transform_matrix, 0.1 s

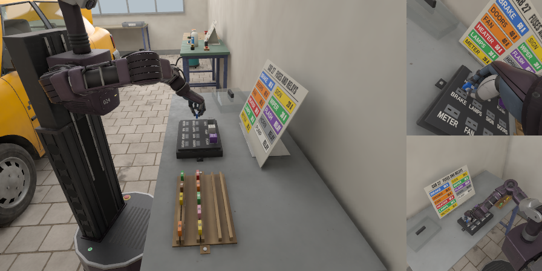R 438 135 86, 0 0 -100, 96 29 0, 4, tips 13 31 104, 20 48 105, 5 48 105, -9 36 47, -18 35 43. Base. Camera 699 -754 526, -22 83 -51, 97 24 -2
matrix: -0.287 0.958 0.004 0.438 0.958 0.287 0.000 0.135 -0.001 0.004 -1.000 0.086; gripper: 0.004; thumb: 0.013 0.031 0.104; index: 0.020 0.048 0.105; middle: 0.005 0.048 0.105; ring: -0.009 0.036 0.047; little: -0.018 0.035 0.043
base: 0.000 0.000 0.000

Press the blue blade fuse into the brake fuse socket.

matrix: -0.287 0.958 0.005 0.439 0.958 0.287 0.004 0.135 0.002 0.006 -1.000 0.077; gripper: 0.000; thumb: 0.014 0.043 0.100; index: 0.019 0.041 0.103; middle: 0.004 0.041 0.102
